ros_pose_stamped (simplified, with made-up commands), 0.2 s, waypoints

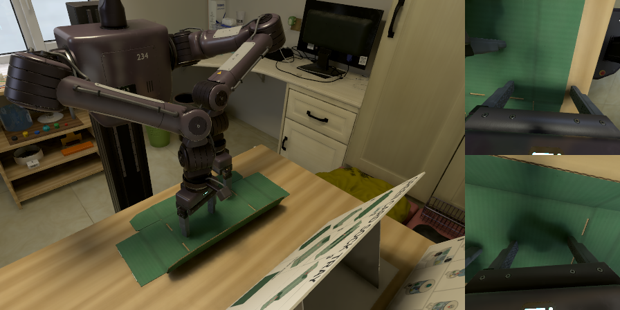R 498 -34 814, 0 0 -100, 24 -97 0, 94. L 409 88 817, 4 -1 -100, -100 1 -4, 106. Base. Camera 962 -339 1395, -62 55 -56, 65 76 3
right_pose: {position: {x: 0.4977, y: -0.0338, z: 0.8138}, orientation: {x: 0.992, y: 0.122, z: -0.001, w: 0.001}}
right_gripper: {position: 0.0940}
left_pose: {position: {x: 0.4088, y: 0.0877, z: 0.8168}, orientation: {x: -0.704, y: 0.710, z: -0.014, w: 0.011}}
left_gripper: {position: 0.1060}
base: {forward: 0.0000, left: 0.0000, turn_left: 0.000}

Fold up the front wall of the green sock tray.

right_pose: {position: {x: 0.4939, y: -0.0351, z: 0.8021}, orientation: {x: 0.992, y: 0.123, z: -0.004, w: 0.010}}
right_gripper: {position: 0.0949}
left_pose: {position: {x: 0.4253, y: 0.0887, z: 0.8164}, orientation: {x: -0.704, y: 0.710, z: -0.013, w: 0.009}}
base: {forward: -0.0006, left: 0.0003, turn_left: 0.000}
